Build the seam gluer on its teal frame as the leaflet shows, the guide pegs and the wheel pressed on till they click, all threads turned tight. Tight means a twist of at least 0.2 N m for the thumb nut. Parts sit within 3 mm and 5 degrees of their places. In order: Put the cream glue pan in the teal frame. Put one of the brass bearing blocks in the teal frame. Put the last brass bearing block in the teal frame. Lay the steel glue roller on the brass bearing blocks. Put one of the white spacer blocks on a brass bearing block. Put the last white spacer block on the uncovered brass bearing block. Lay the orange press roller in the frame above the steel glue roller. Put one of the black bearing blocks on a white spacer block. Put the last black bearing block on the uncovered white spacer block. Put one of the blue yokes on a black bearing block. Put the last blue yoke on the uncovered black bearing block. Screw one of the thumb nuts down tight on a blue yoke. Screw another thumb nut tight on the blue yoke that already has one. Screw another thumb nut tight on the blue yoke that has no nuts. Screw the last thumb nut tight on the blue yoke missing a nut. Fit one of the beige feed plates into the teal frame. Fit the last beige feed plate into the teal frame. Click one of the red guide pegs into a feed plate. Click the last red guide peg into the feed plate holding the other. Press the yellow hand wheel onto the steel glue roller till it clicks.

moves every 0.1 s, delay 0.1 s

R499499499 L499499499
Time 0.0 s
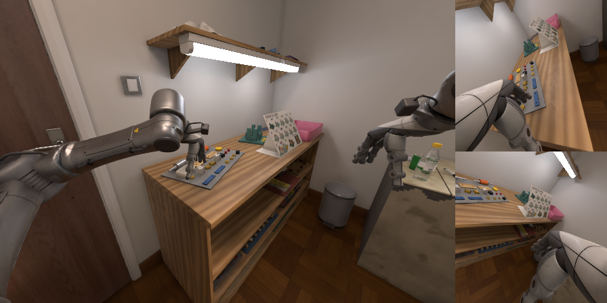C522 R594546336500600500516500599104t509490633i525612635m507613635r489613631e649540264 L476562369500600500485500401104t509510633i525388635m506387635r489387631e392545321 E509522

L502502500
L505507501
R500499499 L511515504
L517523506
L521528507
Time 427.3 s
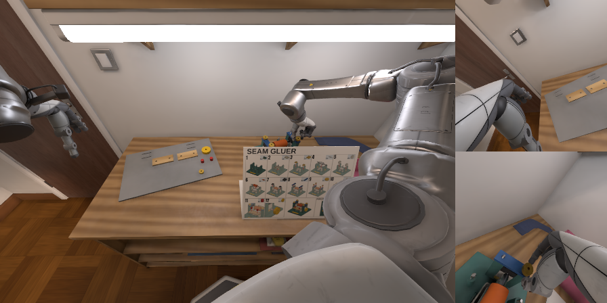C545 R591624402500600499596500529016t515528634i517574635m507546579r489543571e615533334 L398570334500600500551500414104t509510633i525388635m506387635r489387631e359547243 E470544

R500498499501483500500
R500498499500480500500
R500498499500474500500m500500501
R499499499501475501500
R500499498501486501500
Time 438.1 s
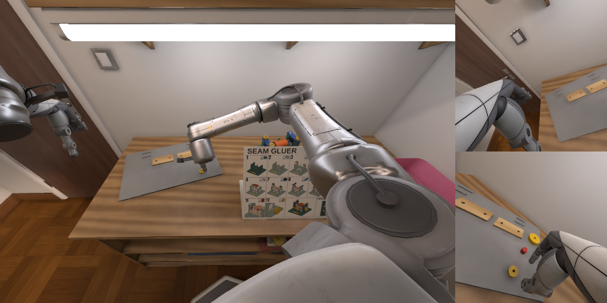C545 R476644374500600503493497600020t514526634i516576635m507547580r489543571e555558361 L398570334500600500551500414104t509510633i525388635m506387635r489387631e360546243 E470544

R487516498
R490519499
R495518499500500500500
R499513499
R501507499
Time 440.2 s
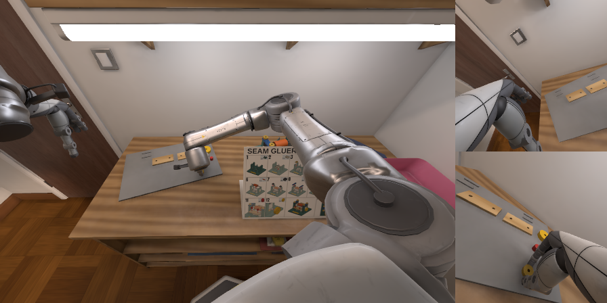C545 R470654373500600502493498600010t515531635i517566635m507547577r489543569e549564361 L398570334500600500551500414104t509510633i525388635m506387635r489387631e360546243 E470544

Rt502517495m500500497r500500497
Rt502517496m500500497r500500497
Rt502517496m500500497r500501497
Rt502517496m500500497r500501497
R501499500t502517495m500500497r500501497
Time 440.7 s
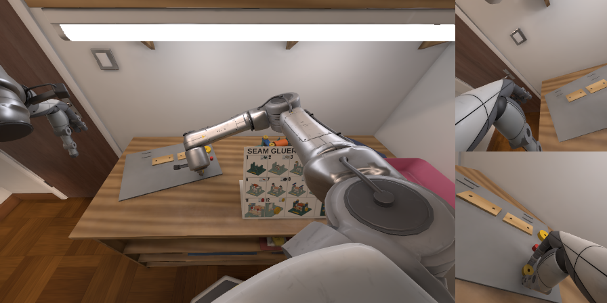C545 R470654373500600502493498600009t515532635i517567635m507547573r489544564e549564361 L398570334500600500551500414104t509510633i525388635m506387635r489387631e360546243 E470544

R501492500t502517495m500500497
R501482500t502517495i502486495m500501497r500501498
R503467501t501516495
R507456504t501516495r500502499
R514451510t501516496
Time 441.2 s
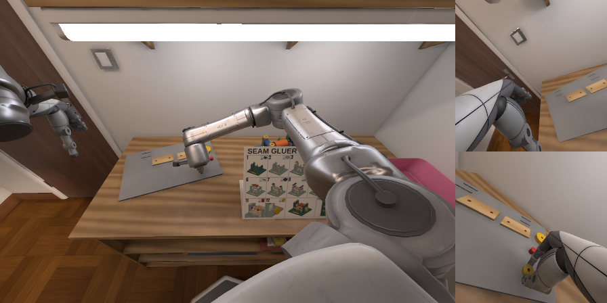C545 R471645374500600503493497600009t516532634i517567635m507548568r489546561e553556361 L398570334500600500550500414104t509510633i525388635m506387635r489387631e360546243 E470544

R522453517t501516496
R530462525499501500500t501516496
R537472531t501516495
R541481534500502500500t501516495
R543487535t501516495
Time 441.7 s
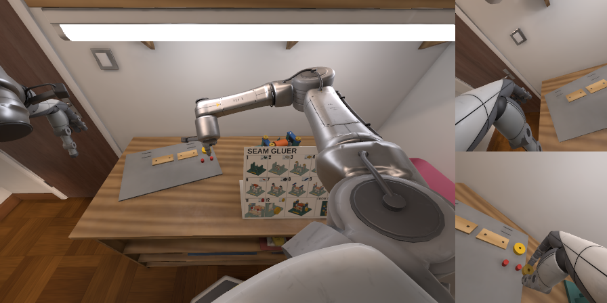C545 R483626384500600502494498600009t515532635i517567635m507548568r489547560e567545360 L398570334500600500551500414104t509510633i525388635m506387635r489387631e360546243 E470544

R543491535500502500500t501516496
R544491535t501516496
R544491534t501516496
R546491532501501500500t501516495
R548491528501502500500t501516495
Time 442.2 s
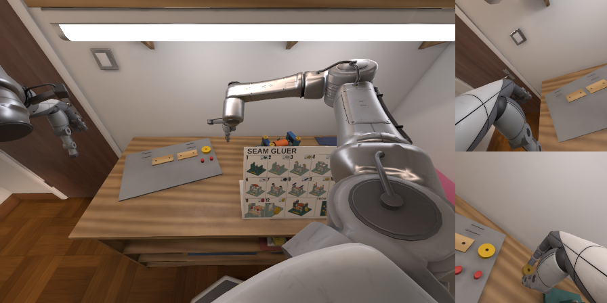C545 R505621403500600502496498600009t515532635i517567635m507548568r489547560e586539354 L398570334500600500551500414104t509510633i525388635m506387635r489387631e360546243 E470544

R549491525501502500500t501516495
R551491521500502500500t501516496e525490485
R553490517500502500500t501516496
R554489512t501516496
R555490507501502500500t501516495
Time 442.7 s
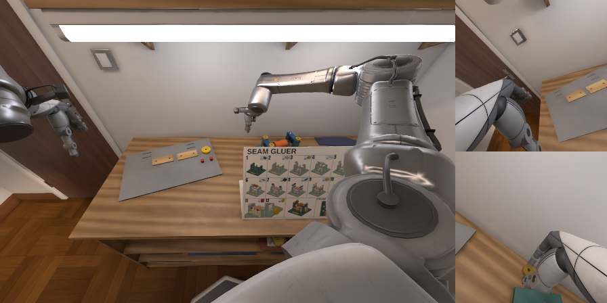C545 R534617417500600502500498600009t515532635i517567635m507548568r489547560e604534343 L398570334500600500550500414104t509510633i525388635m506387635r489387631e359547243 E470544

R555490503t501516495
R555490500500502500500t501516495
R555490498t501516496
R555490496500501500500t501516496
R555491495500502500500t501516496
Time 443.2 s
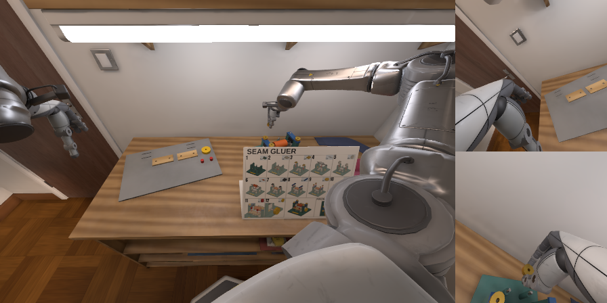C545 R563613418500600503502497600009t515532635i517567635m507548568r489547560e618528329 L398570334500600500550500414104t509510633i525388635m506387635r489387631e359547243 E470544

R554493495t501516495
R547505496500501500500t501516495
R538518497500501500500t501516495
R522523498t501516496
R507520499t501516496
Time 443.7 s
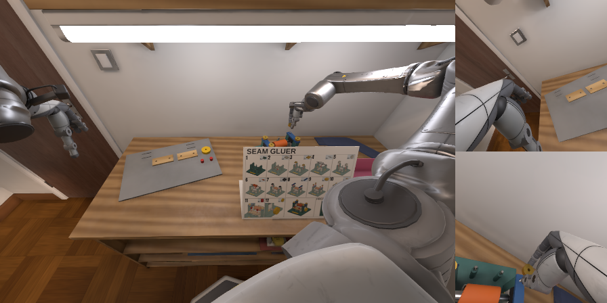C545 R587616417500600502505498600009t516532635i517567635m507548568r489547560e624527322 L397570335500600500551500414104t509510633i525388635m506387635r489387631e359547243 E470544

R499511498t501516496
Rt501516495
R500498498t501516495
Rt501516495
Rt501516496
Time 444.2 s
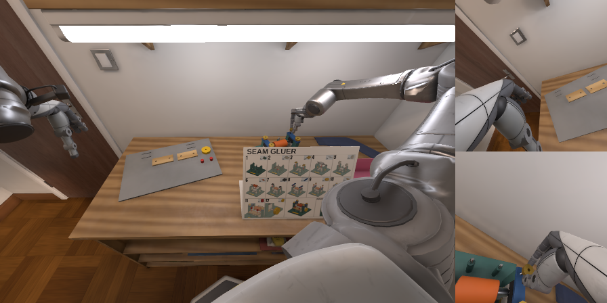C545 R588620417500600502505498600009t516532635i517567635m507548568r489547560e624528323 L398570334500600500551500414104t509510633i525388635m506387635r489387631e359547243 E470544

Rt501516496
Rt501516496
Rt501516495
Rt501516495
Rt501516495
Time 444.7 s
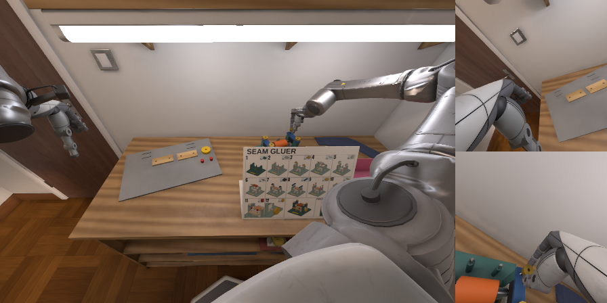C545 R588621417500600502505498600009t515532635i517567635m507548568r489547560e623528323 L398570334500600500551500414104t509510633i525388635m506387635r489387631e359547243 E470544

R499498498t501516495
Rt500516496
R499498498t500516496
Rt500516496
Rt500516495
Rt500516495
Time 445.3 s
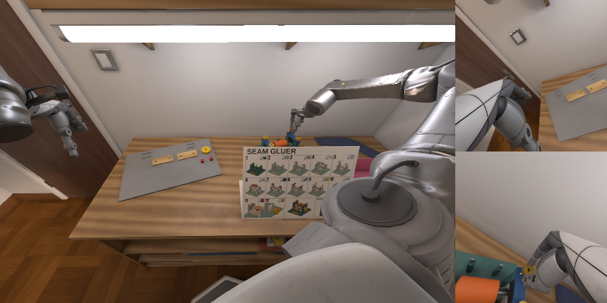C545 R588620417500600502505498600009t515532635i517567635m507548568r489547560e623528323 L398570335500600500551500414104t509510633i525388635m506387635r489387631e359547243 E470544

R498500498501500501500t500516495
R497501497502500502500t500516495
R497503496502500503500t500516496
R498503497t500516496
R499503499t500516496
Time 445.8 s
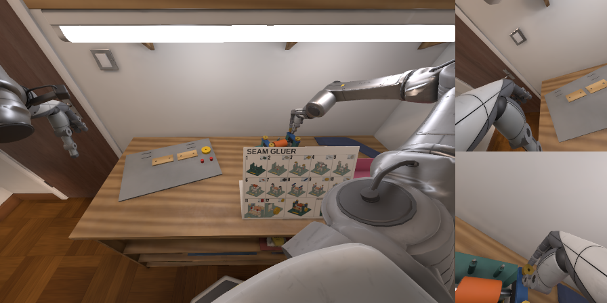C545 R587622416497600504505496600009t515532635i517567635m507548568r489547560e624528323 L398570335500600500551500414104t509510633i525388635m506387635r489387631e359547243 E470544

R499503499t500516495
R500503498500504500500t500516495
R500501498500512500500t500516495
R500499498500517499500t500514496
R498499499500519499500t500514496
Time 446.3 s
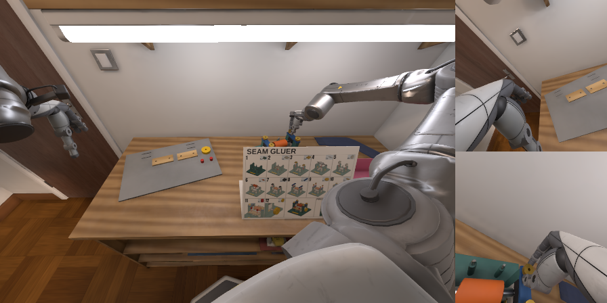C545 R587623416497600504512496599009t516533634i517568635m507548568r489547560e623529324 L397570335500600500551500414104t509510633i525388635m506387635r489387631e359547243 E470544

R497499499500520500500t500514496
R499499497500520500500t500514496
R499499496500519499500t500514496e490503512
R499499498500519499500t500514496e488503514
R499499498500519499500t500514496
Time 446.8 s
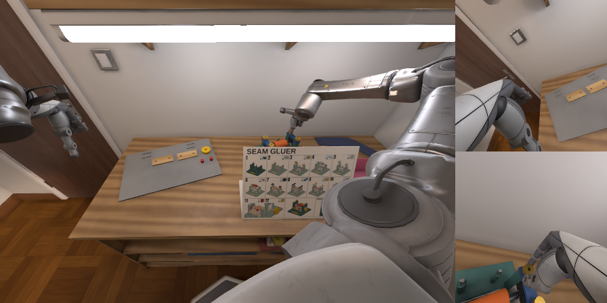C545 R587623416499600505548496587009t516534634i517568635m507548568r489547560e619530329 L398570334500600500551500414104t509510633i525388635m506387635r489387631e359547243 E470544

R499499498500517500500t500514496
R499499498500515500500t499514496
R499499498499514500500t499514496
R499499498499515499500t499513496
R499499498500515499500t499513496
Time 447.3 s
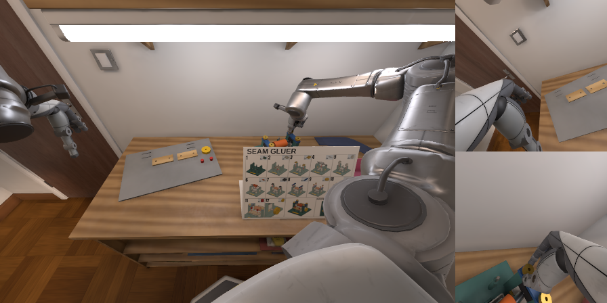C545 R587623416500600505569496572009t516534634i517568635m507548568r489547560e616532333 L398570334500600500551500414104t509510633i525388635m506387635r489387631e359547243 E470544

R499499498500515500500t499514496
R499499498500515500500t499514496
R499499498500514500500t499514496
R499499498500514500500t499513496
R499499498500515500500t499514496
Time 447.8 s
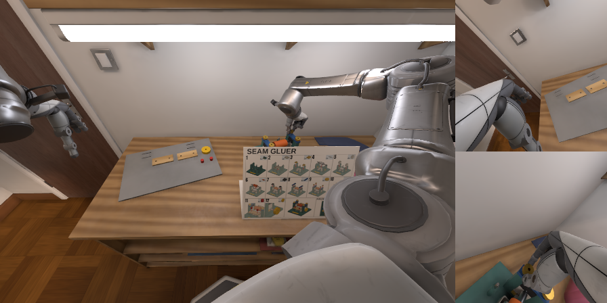C545 R587623416502600505587496549009t516533634i517568635m507548568r489547560e610535338 L398570334500600500551500414104t509510633i525388635m506387635r489387631e359547243 E470544

R500499498500515500500t499513496
R499499498500511499500t499514496
R500499498500506499500t499513496
Rt499514496
Rt499514496
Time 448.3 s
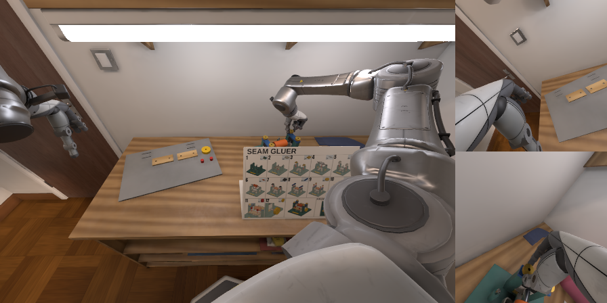C545 R587623416503600505595496531009t516533634i517568635m507548568r489547560e607537341 L398570334500600500551500414104t509510633i525388635m506387635r489387631e359547243 E470544

Rt499514496
R499499498499500500500t499507498i501492498
R499499498499500501500t500499500i500499500
R500500499498499502500i500501500
R500500499498499502500t500499500
R501500494498500501500t500499500i500500499
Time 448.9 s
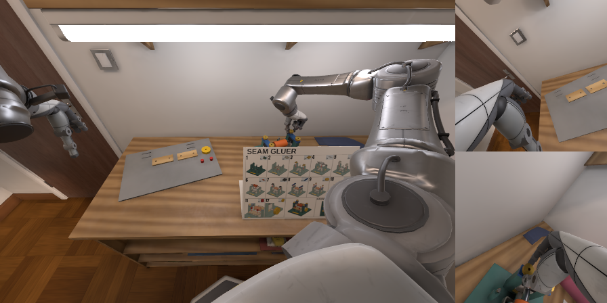C545 R587623416502600503595497531011t515532634i517570636m507548568r489547560e607537341 L398570334500600500551500414104t509510633i525388635m506387635r489387631e359547243 E470544

R503500487498500501500t500499500i500501500
R509500486t499496500i500503500
R515498492m500500501r500499501
R513498503m500499506r500498505
R502499514m500498508r500497507
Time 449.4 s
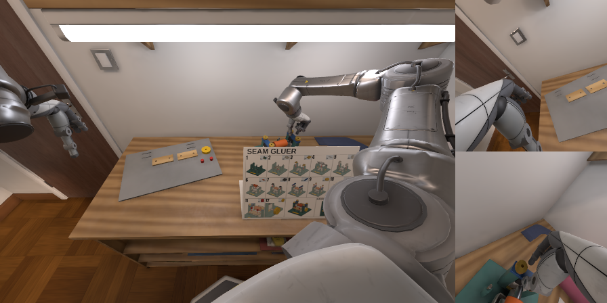C545 R591624412500600500595500532016t515528634i517573635m507548569r489546561e611536339 L398570334500600500551500414104t509510633i525388635m506387635r489387631e359547243 E470544

R493499521m499499508r500498507
R491498525m499500505r500499505
R486498518t502508499
R475499503t502510499
R475498487m500500501
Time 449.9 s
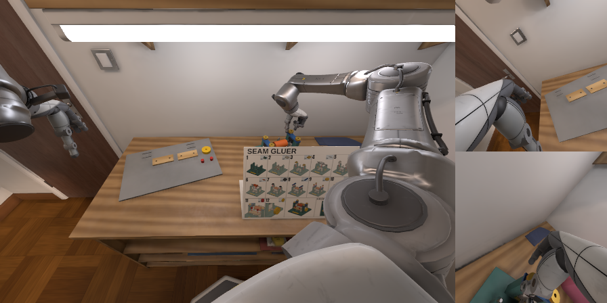C545 R587624421500600499595500532018t515526634i517574636m506547578r489544570e604539344 L398570335500600500551500414104t509510633i525388635m506387635r489387631e359547243 E470544

R490497478t500501500r500500501
R504497475t500499500m500500502
R508499472r500500501
R513499478t500499500i499490498
R524498494i500489498
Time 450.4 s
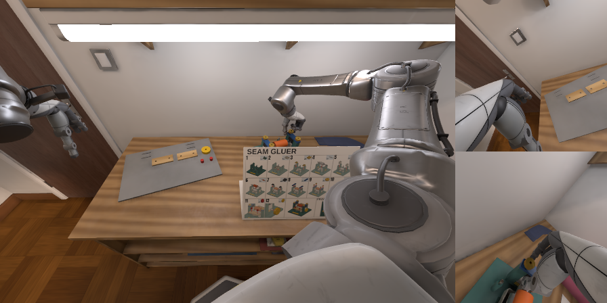C545 R584624412501600501595499532019t515528634i516581636m506547580r489544571e608537340 L398570334500600500550500414104t509510633i525388635m506387635r489387631e359547242 E470544

R524499510i499497500
R509500519i499500500
R496500523
R492498524i500501500e480506516
R487499517t501508499
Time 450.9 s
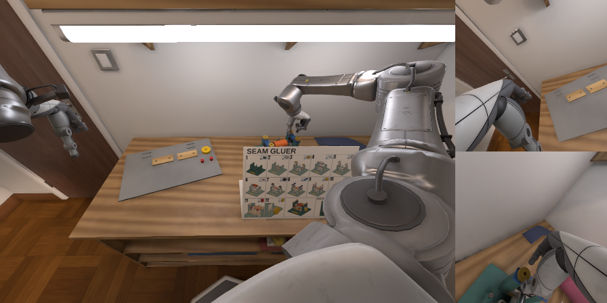C545 R590624419500600500595500532024t513520635i516573635m507547580r489544571e606538343 L398570335500600500551500414104t509510633i525388635m506387635r489387631e359547244 E470544

R475498502t502510499
R475498487
R489497478t500501500r500500501
R504498475t500499500
R508499472
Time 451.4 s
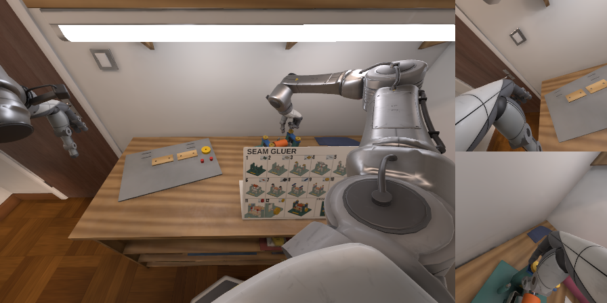C545 R582624417500600501595499532017t515529634i518577636m507547580r489544571e604537343 L398570334500600500551500414104t509510633i525388635m506387635r489387631e359547243 E470544

R513499478t500499500i499489499
R524498494i500489499
R524499510i500496499
R510500519i500501500
R496499522
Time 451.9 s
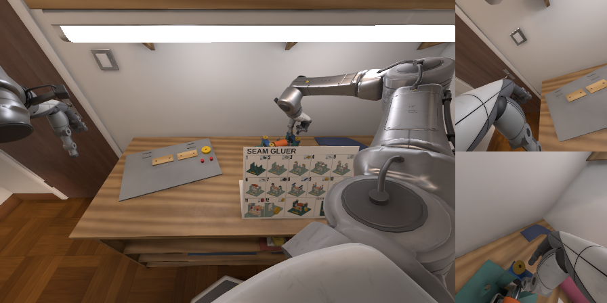C545 R591624413500600500595500532015t515528634i516572635m507547580r489544572e610535339 L398570335500600500551500414104t509510633i525388635m506387635r489387631e359547244 E470544

R491498524
R486499517t502509499
R476499502t502510499
R476498487t501504500
R490497478t500499500
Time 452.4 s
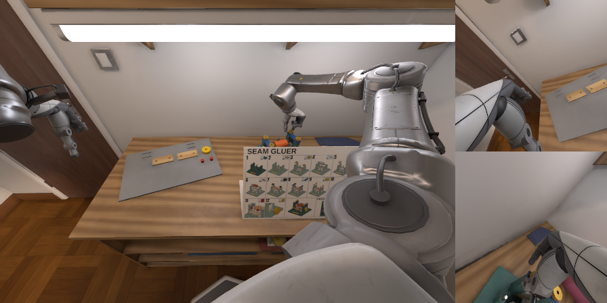C545 R583624420500600500595500532015t515529634i517574635m507547580r489544572e603538344 L398570334500600500550500414104t509510633i525388635m506387635r489387631e359547243 E470544

R503497475
R508499472t500499500
R512499479i499490498
R524498494i500489498
R524499510i500497500
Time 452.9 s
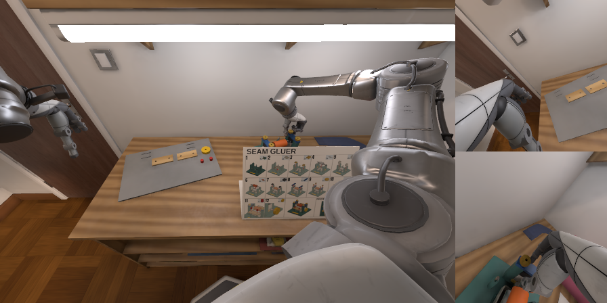C545 R585624411500600501595499532017t515528634i516576636m507547580r489544572e609536340 L398570334500600500550500414104t509510633i525388635m506387635r489387631e359547243 E470544

R510500519
R496500522i500501500
R492498524
R486499517t502509499
R475499502t502510499
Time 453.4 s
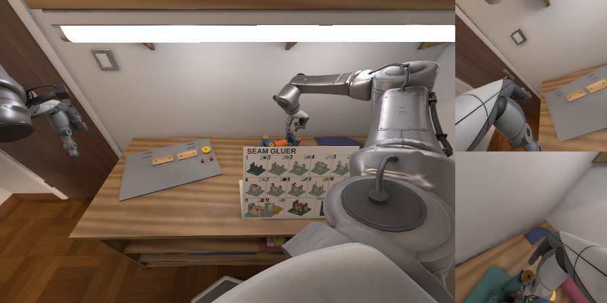C545 R589624420500600500595500532024t513520635i517573635m507547580r489544572e606538343 L398570335500600500551500414104t509510633i525388635m506387635r489387631e359547244 E470544

R476498487
R490497478t500500499
R503497475t500499500
R508499472i498497500
R513499478i499490499
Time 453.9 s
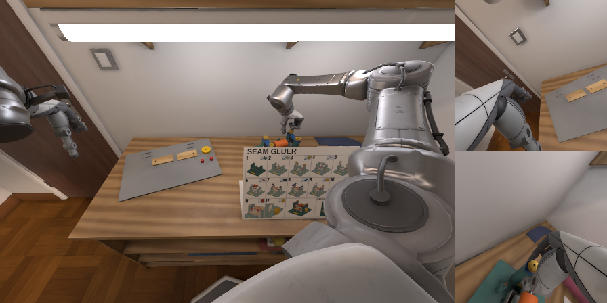C545 R583624415501600501595499532019t515529634i518582636m506547580r489544572e606537341 L398570334500600500550500414104t509510633i525388635m506387635r489387631e359547242 E470544

R524498494t500499500i500489499
R524498510i500497499
R509500519e490502508
R496500522i500502500e482507516
R491498524
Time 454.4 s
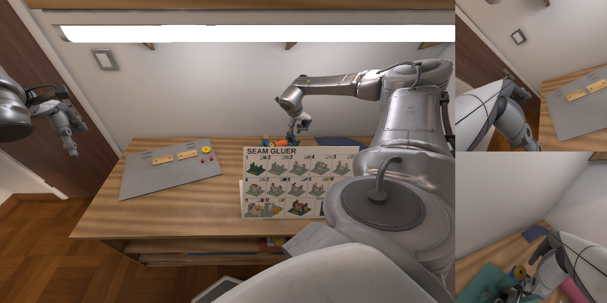C545 R591624415500600500595500532018t514525634i516572635m507547580r489544572e609536340 L398570335500600500551500414104t509510633i525388635m506387635r489387631e359547243 E470544

R487499517t502508500
R476499502t502510499
R476498487
R489497478t500501500
R503498475t500499500
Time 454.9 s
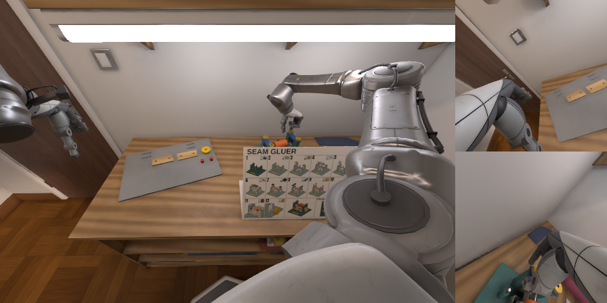C545 R582624418500600500595500532015t515529634i517575635m507547580r489544572e604538343 L398571334500600500550500414104t509510633i525388635m506387635r489387631e359547243 E470544

R508499472t500498500
R513498478i499489499
R524498494i500489499
R524499510i500496499
R510500519i500501500
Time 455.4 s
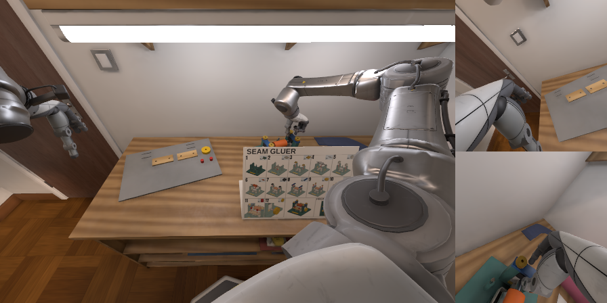C545 R590624412500600500595499532015t515528634i517572635m507547580r489544572e610536339 L398570334500600500551500414104t509510633i525388635m506387635r489387631e359547243 E470544

R496500523
R491498524
R486499517t501509499
R476499502t502511499
R476498487t501505500
